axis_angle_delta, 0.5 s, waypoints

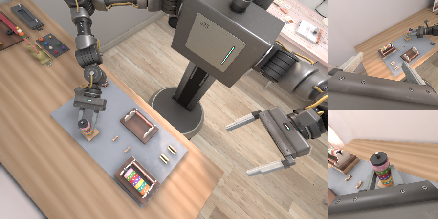R 664 -200 889, 78 46 -43, 51 -86 0, 38. L 495 244 1194, 64 -42 -64, -70 -66 -27, 110. Camera 718 86 1566, -43 -12 -89, -59 79 18

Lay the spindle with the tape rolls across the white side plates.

right position: -1.7 1.4 2.8; rotation: 0.51 0.59 -0.63 21.5; gripper: 3.4
left position: -0.1 0.0 0.0
